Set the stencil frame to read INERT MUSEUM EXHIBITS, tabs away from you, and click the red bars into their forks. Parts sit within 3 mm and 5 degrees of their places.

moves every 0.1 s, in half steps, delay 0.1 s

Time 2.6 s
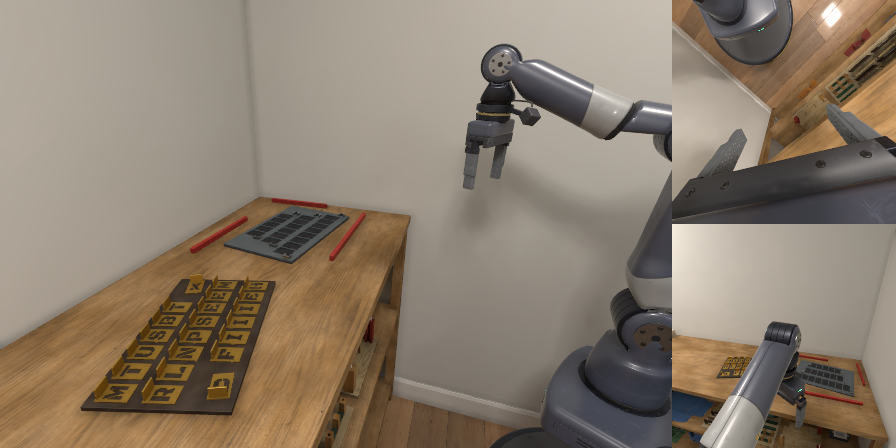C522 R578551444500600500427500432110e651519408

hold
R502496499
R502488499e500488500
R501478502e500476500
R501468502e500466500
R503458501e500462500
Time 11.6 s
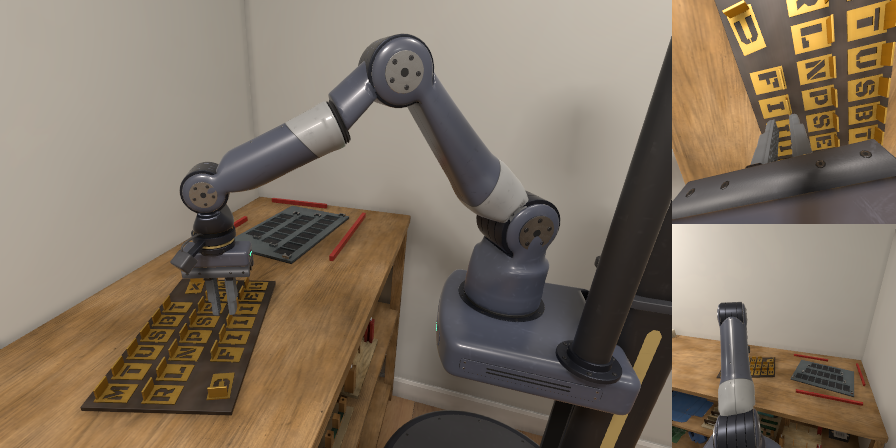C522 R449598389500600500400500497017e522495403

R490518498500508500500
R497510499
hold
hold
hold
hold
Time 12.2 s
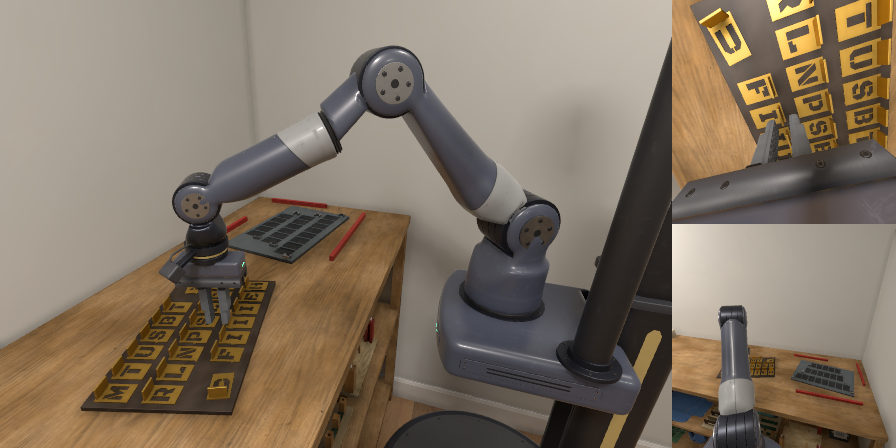C522 R447601388500600500400500502017e519499402

hold
R505496502
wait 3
R505516502499500503500
R508532498
R508534498
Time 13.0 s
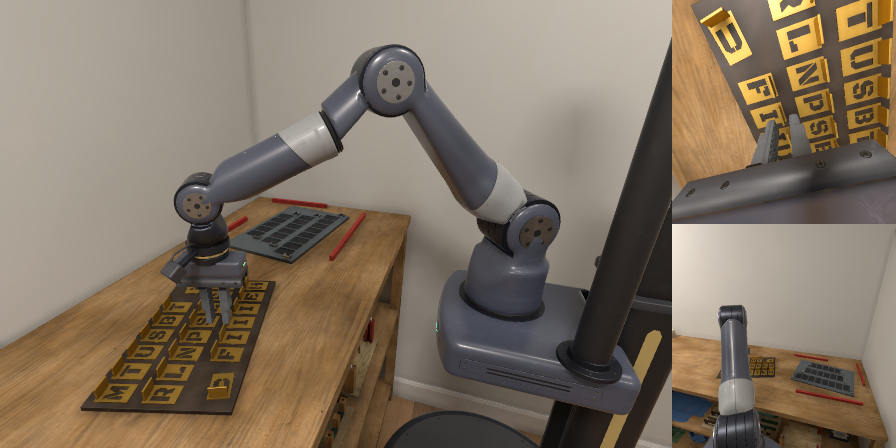C522 R447602388500600500400500502017e519499402

R504522500500500500483
R503510501
R501502502
hold
hold
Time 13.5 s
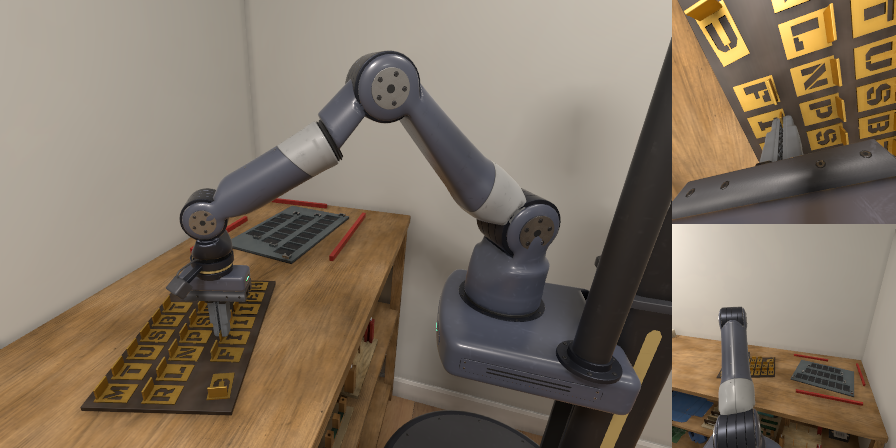C522 R448608388499600500400499502002e517501402

hold
R503474501
R503450505
R501444522501502502500
R498456543501506502500
R493470574499508503500
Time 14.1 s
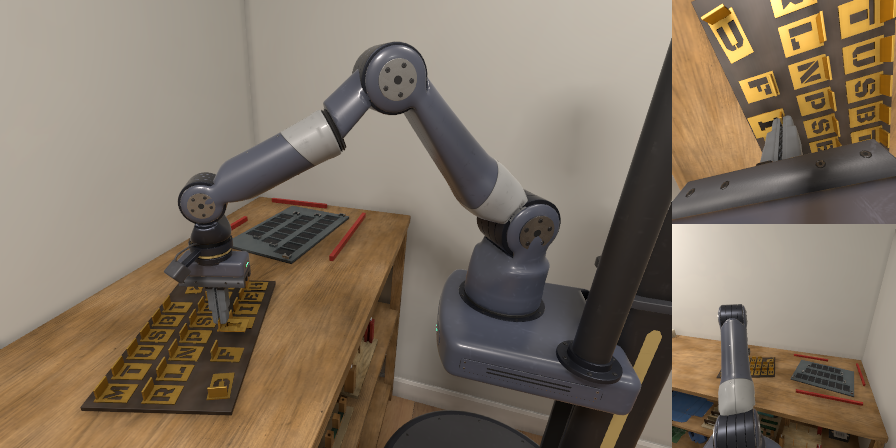C522 R448600390499600500400499503002e520497403

R491482597500510504500
R490492606502512504500
R489498609502512504500
R489500609502510504500
R489498609502510504500
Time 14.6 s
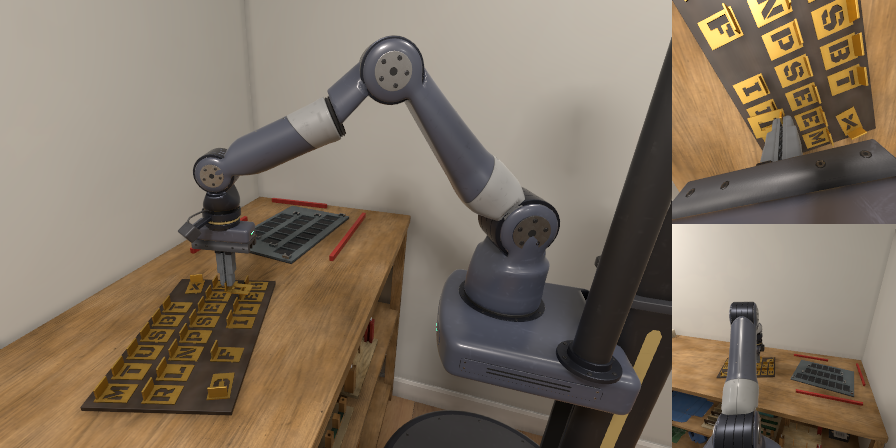C522 R445596415496600501401496512002e521495414

R489498609502512504500
R489498609502512504500
R490498606503512505500
R490498606503510505500
R489498607500510504500
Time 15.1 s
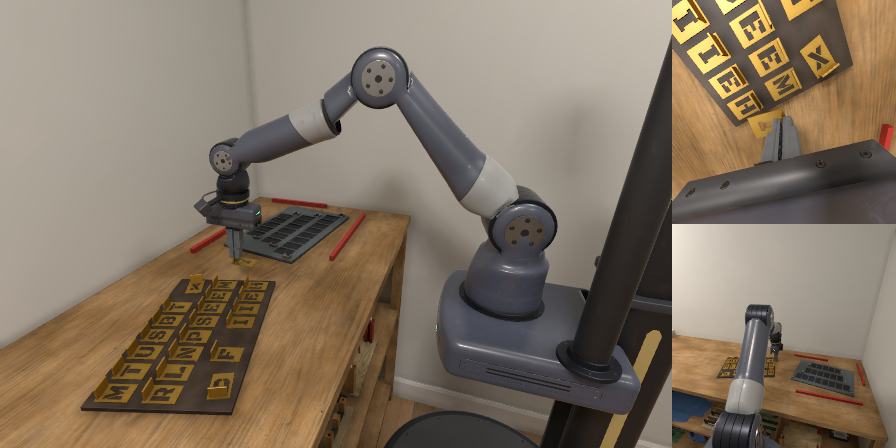C522 R441596444493600502403493522002e520498428

R489498607500512504500
R490498606502512504500
R491498608502512504500
R489498609502512504500
R489498607503510505500
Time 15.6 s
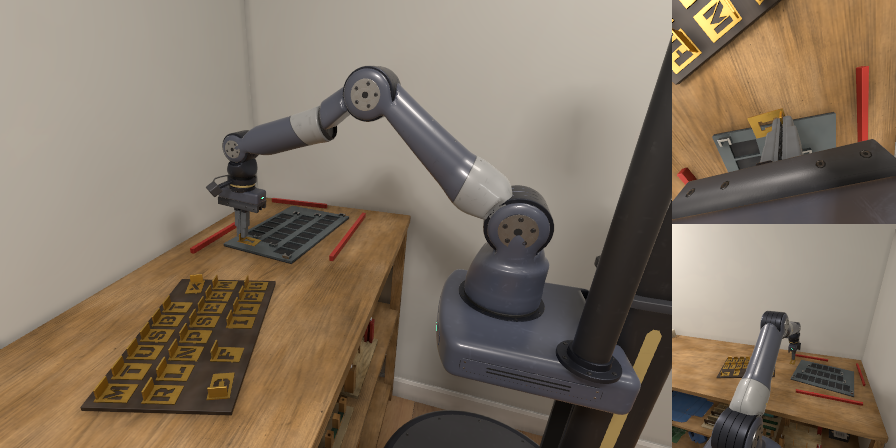C522 R438596476490599504407489534002e517509445

R489500607503510505500
R490504604502510504500
R491510593502510504500
R493516574502508504500
R497518550501506502500
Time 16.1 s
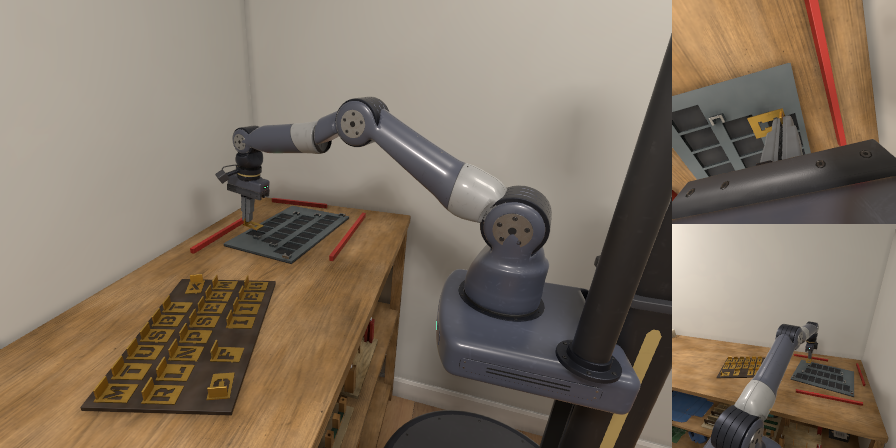C522 R435597501487599506410486541002e515522456

R499518527501504502500
R499510512
hold
hold
hold
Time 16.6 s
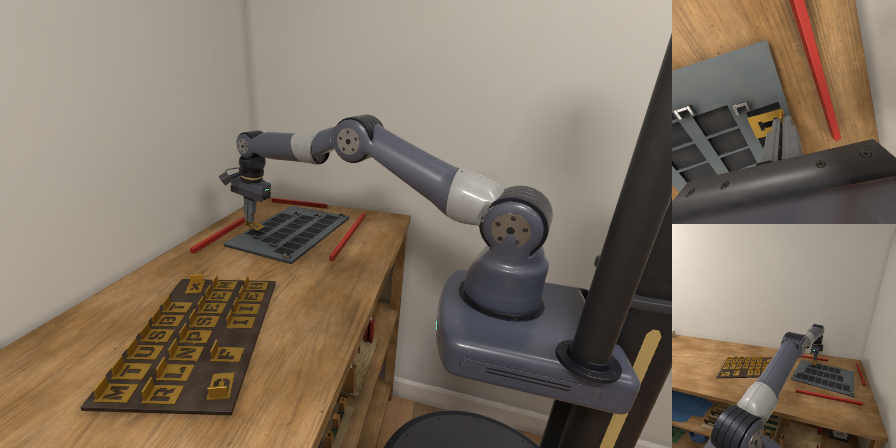C522 R434601509486599507412484544002e514530460

hold
hold
R500498496
hold
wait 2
R506510499
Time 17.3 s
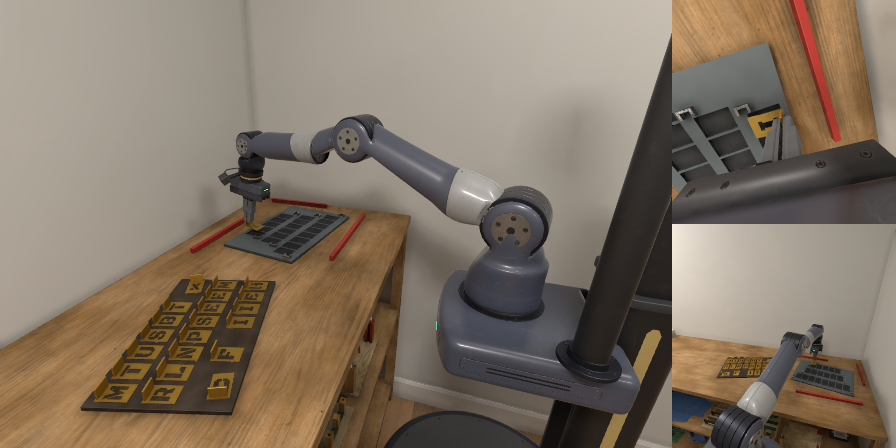C522 R433601508486599507412484544002e513530460

R508522498
R506522499
R504516500
R504512498
R502510499
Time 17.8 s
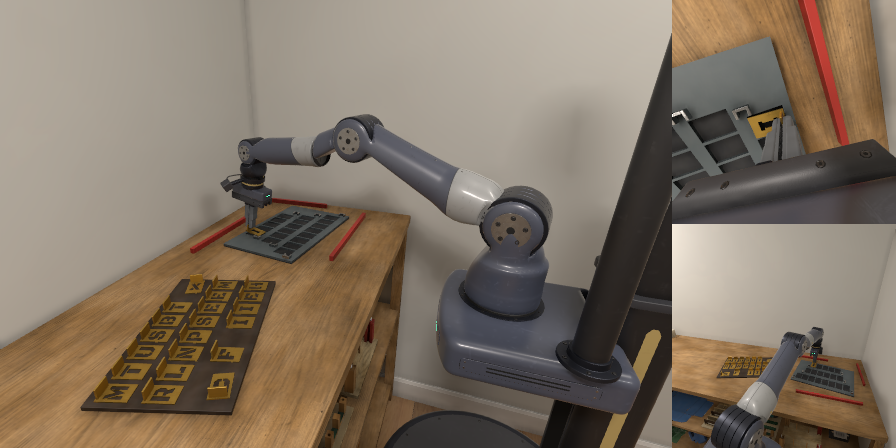C522 R435606508486599507412484544002e514530460

R500506500
hold
R502498499
hold
R502498499500498500509
R502504499
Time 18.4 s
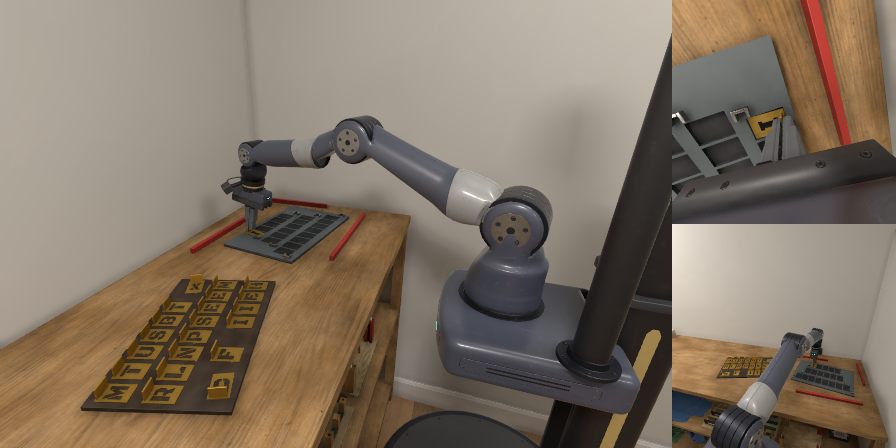C522 R434607508486599507412484544002e513531460

R500512500500500500515
hold
hold
R502498499
R502494499
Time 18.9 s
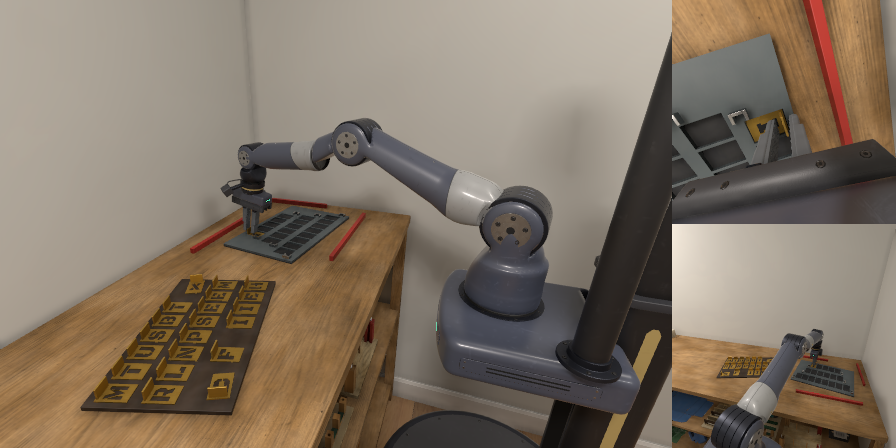C522 R434609508486599507411484544017e513532461

R502472499
R503448496
R501446479500498500500
R499454456500496500500
R499470428499494498500
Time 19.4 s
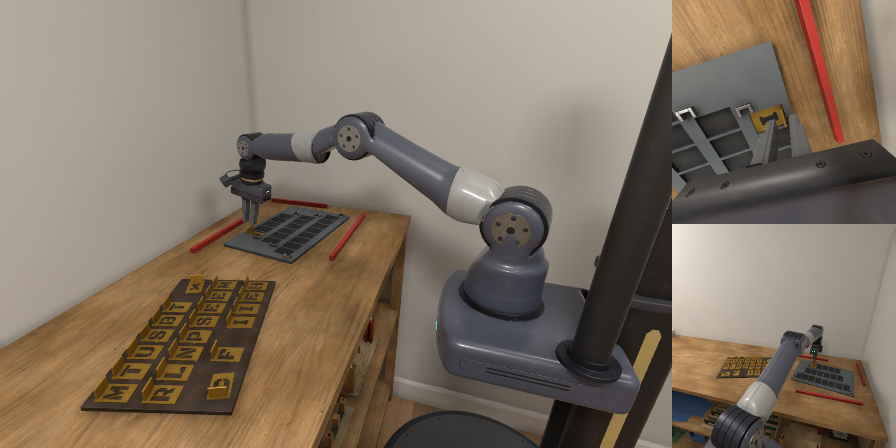C522 R434601507486599506411484543017e514527459

R499482405500492496500
R498492393500490496500
R499496390498488496500
R499498394498490496500
R498498393498490496500
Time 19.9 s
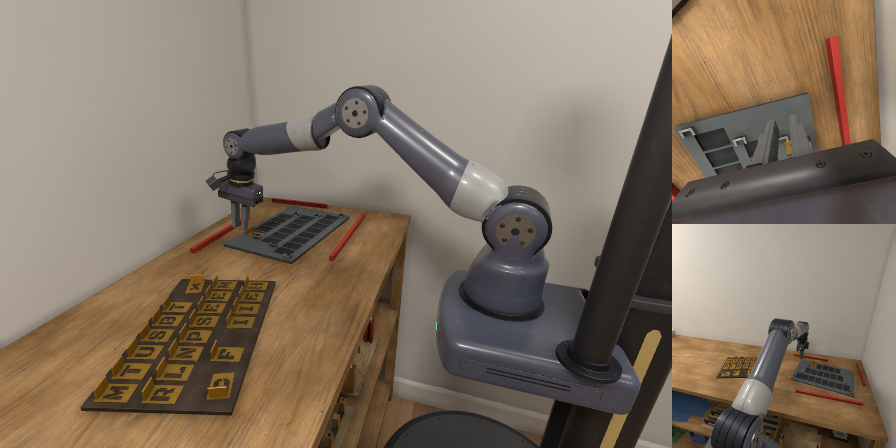C522 R433597482488599505407487536017e515513446

R498498393498490496500
R498498393498490496500
R498498393498490496500
R499500394498490496500
R498498397498490496500
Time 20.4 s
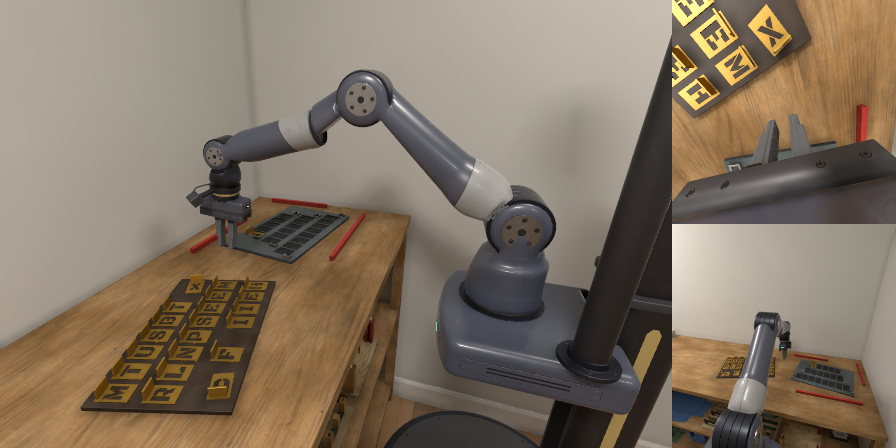C522 R432596450491600503404491526017e514506430

R498498393498490496500
R499498394498490496500
R497498395499490498500
R497498395499488498500
R498498397498490496500
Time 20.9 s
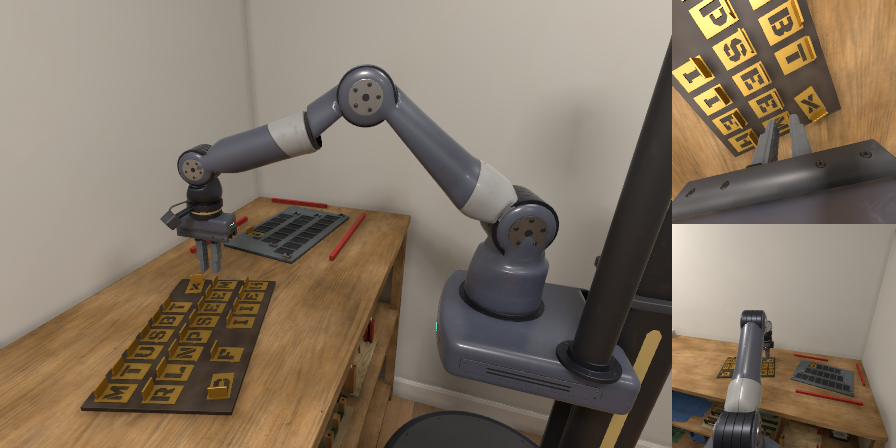C522 R431597424494600502402494518017e513505418

R497498395498490496500
R499500394498490496500
R500500396498490496500
R498504397498490496500
R499510410498490496500
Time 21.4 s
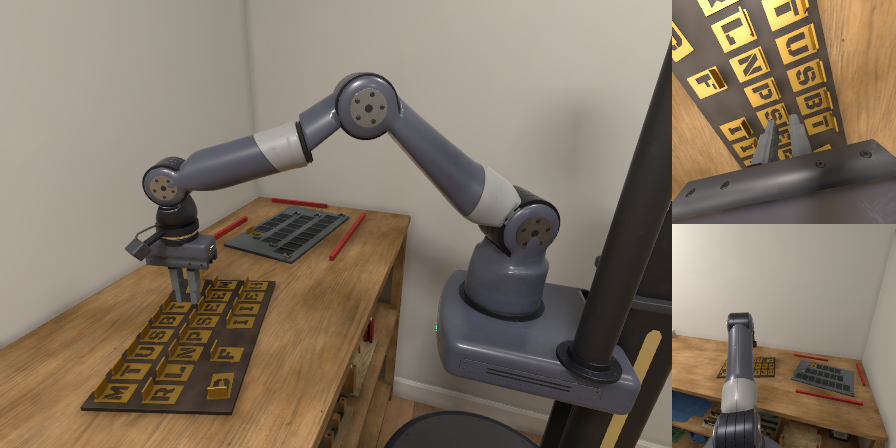C522 R430597395497600501400497508017e511508405

R499514428499492498500
R500516453
R501516475
R501510488
R501502497498498501500
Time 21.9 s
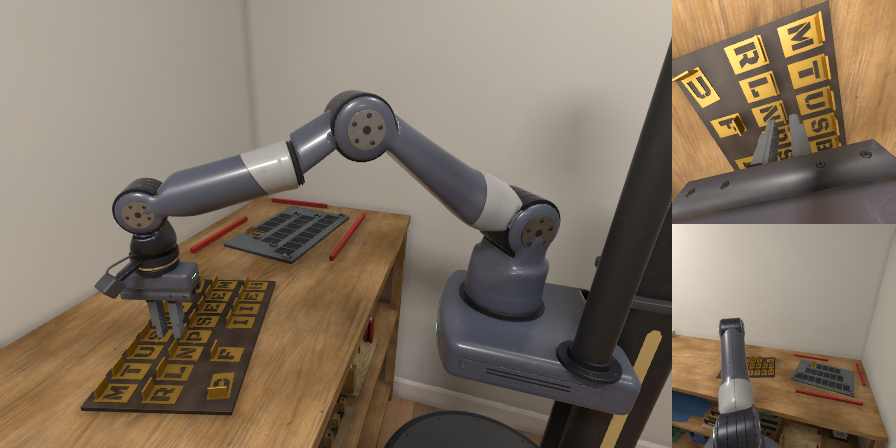C522 R430601378499600501400499503017e509514396

hold
R504498503500500500500
hold
R503500501
R503512501
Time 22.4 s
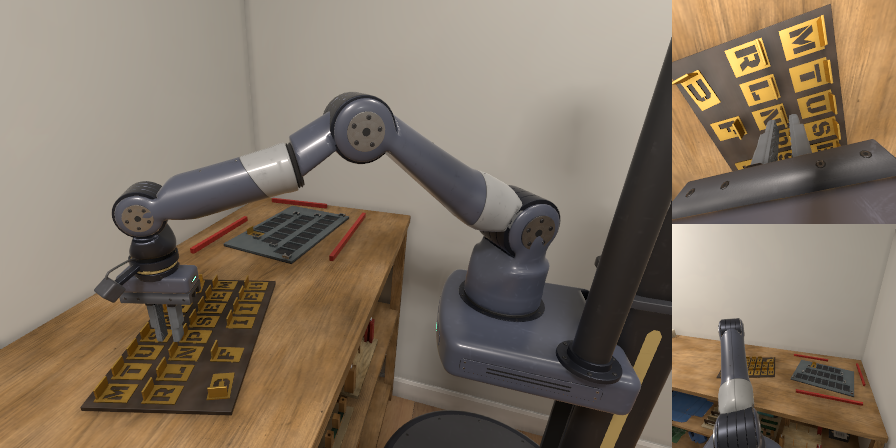C522 R430602377499600500400499502017e508515396

R504526503499500498500
R504528503
R501518502
R503508501
hold
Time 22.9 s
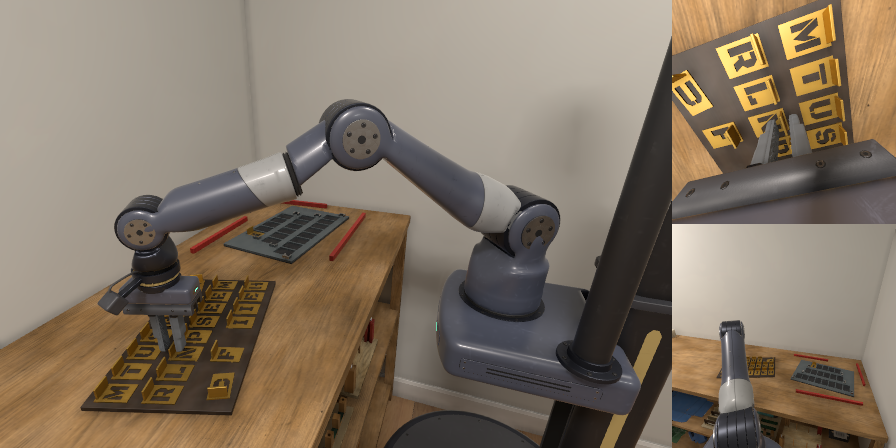C522 R430607377500600500400500502017e507517396

hold
R501496502500500500483
R501498502
hold
R503500501
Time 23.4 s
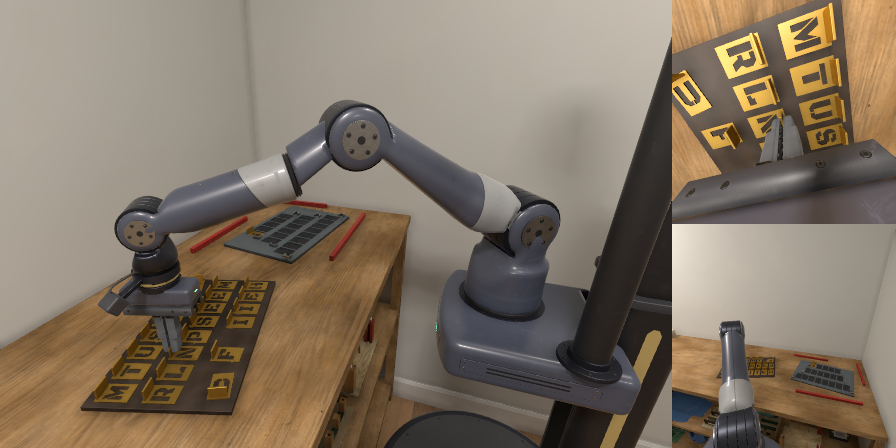C522 R430607377500600500400500502002e507518396

hold
hold
R503474501
R504450503
R504442522501502502500
R504454547501506502500
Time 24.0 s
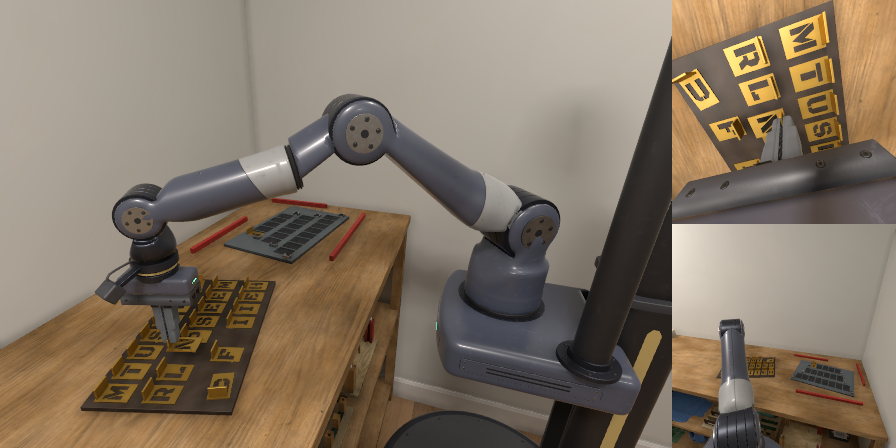C522 R430601378500600500400500502002e508515396

R508470578501508502500
R511484603501508502500
R511492612500510504500
R510496615502510504500
R510498615502510504500
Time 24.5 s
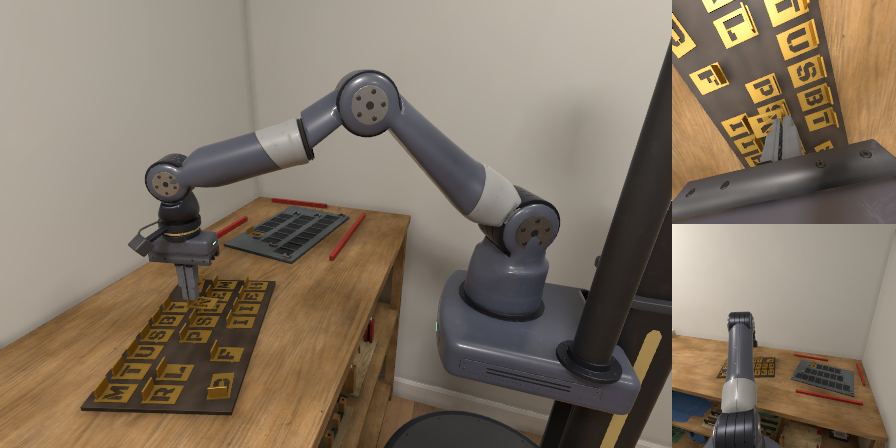C522 R431596402497600501401497510002e512507407

R510498615502510504500
R511498617502510504500
R510496615502510504500
R512498614502512504500
R511498612502510504500
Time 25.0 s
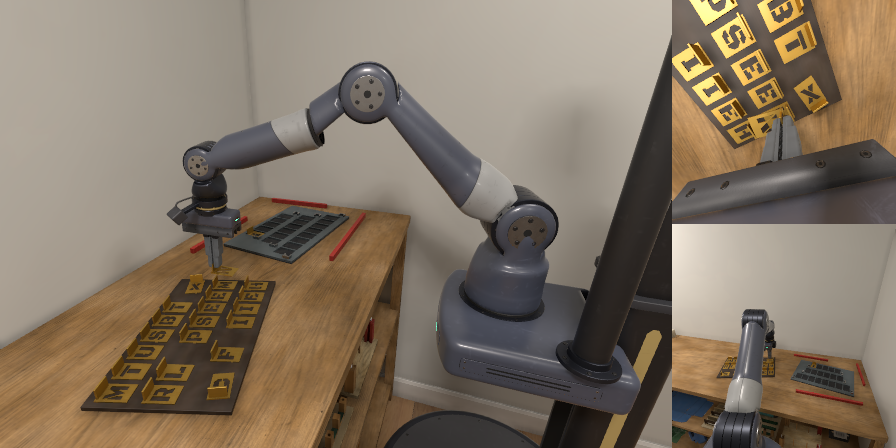C522 R433596436494600502402494521002e515504424

R510498615502510504500
R509498613500510504500
R511498612500510504500
R511498612503510505500
R509498613502510504500
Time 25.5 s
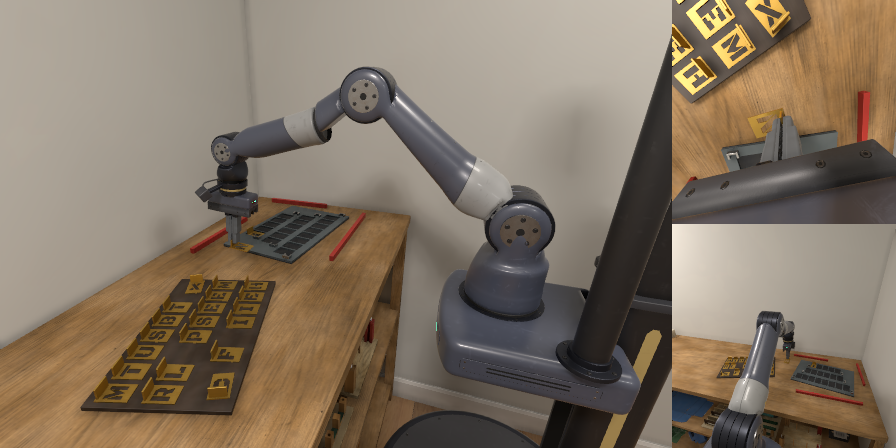C522 R436596464491600503405491529002e516506436

R509498613502510504500
R509498613502510504500
R509498613502512504500
R509502613502510504500
R509504613502510504500
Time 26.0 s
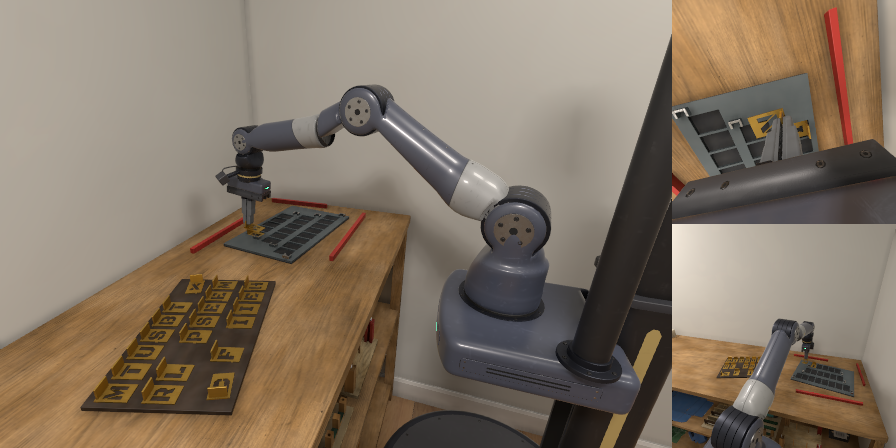C522 R437596495488599505409487538002e517514451

R508510596502508504500
R507514576502508504500
R504518551
R503518530501502502500
R501510511
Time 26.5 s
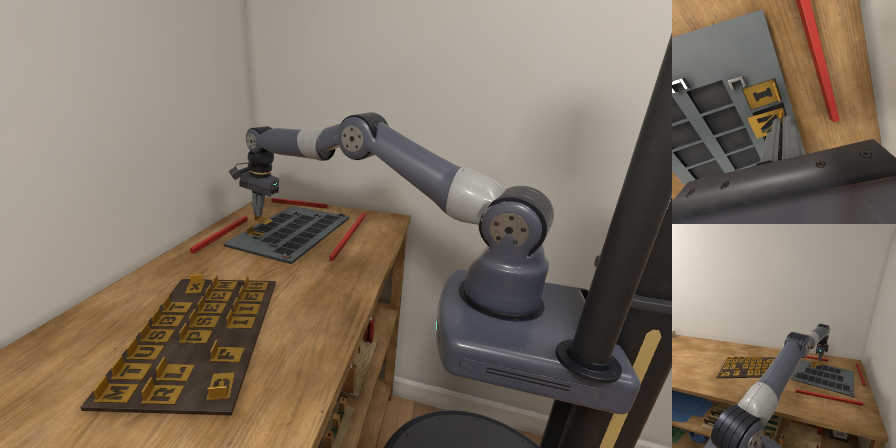C522 R439600517486599507411485544002e516531464

hold
R502498499
hold
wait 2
R501512497
R501524497
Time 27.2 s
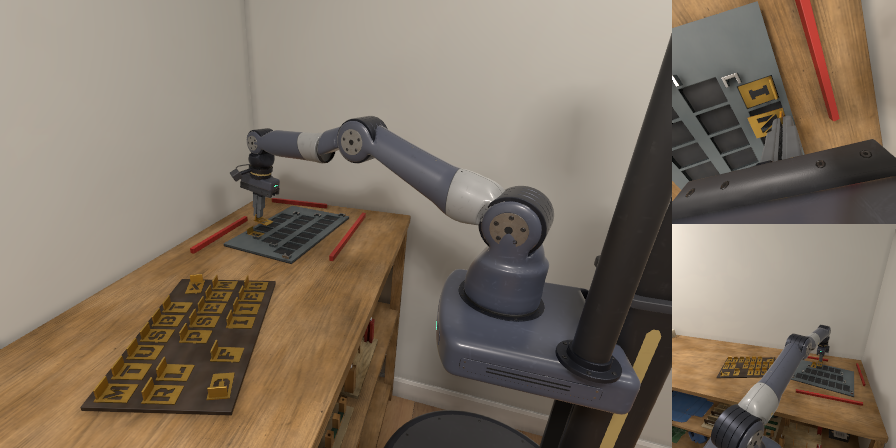C522 R439601517486599507411484544002e516531465

R502524499
R502514499
R504512498
R504510498
R502504499
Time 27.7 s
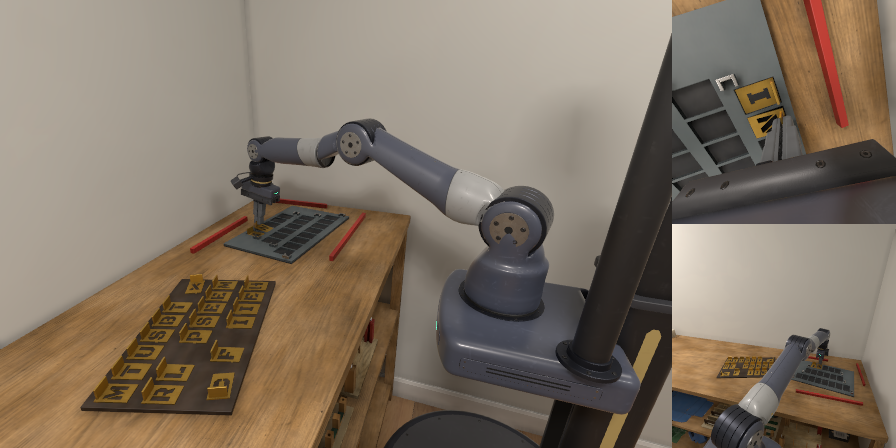C522 R439607517486599507411484544002e516533465

hold
hold
R500506500500500500509
R498512501500500500515
R500512500
hold
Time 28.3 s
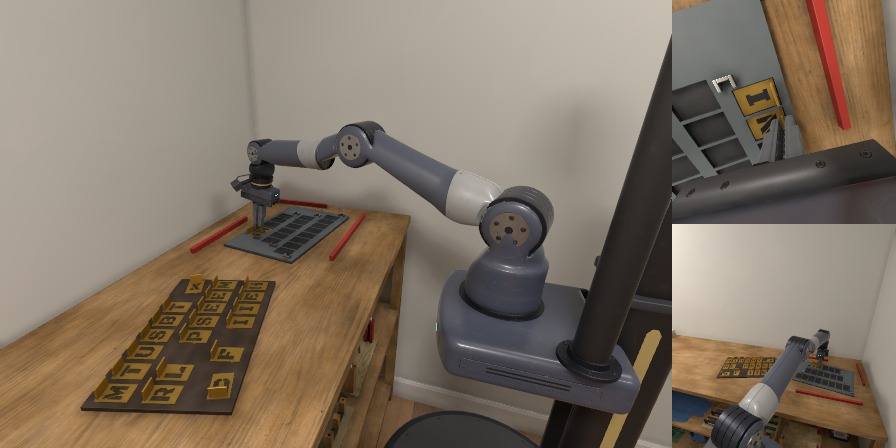C522 R439608517486599507411485544011e515535465

hold
R502492499
R502472499
R501450497
R501446479500498500500
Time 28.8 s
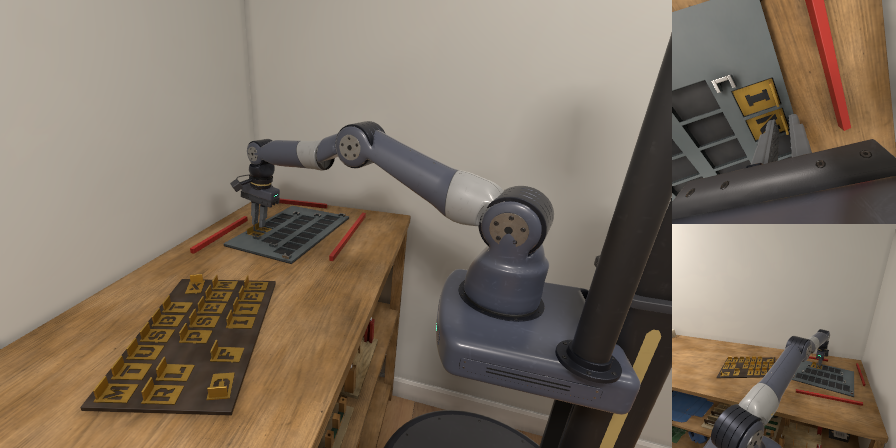C522 R438605517486599507411484544017e516532465

R499454456499494498500
R496468427498490496500
R494484403500488496500
R494494392500486496500
R494496392498486496500
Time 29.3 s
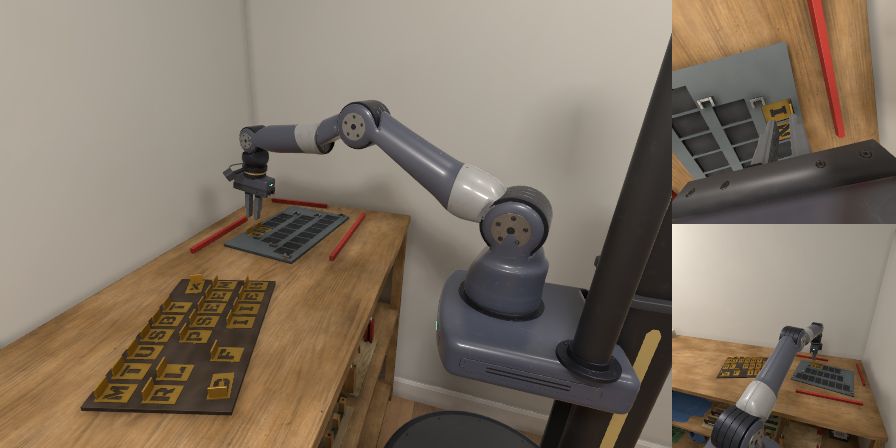C522 R437597503488599506409487538017e516520457

R493498395497486495500
R493498395497486495500
R493498392497486495500
R493498392498486496500
R493498392500486496500
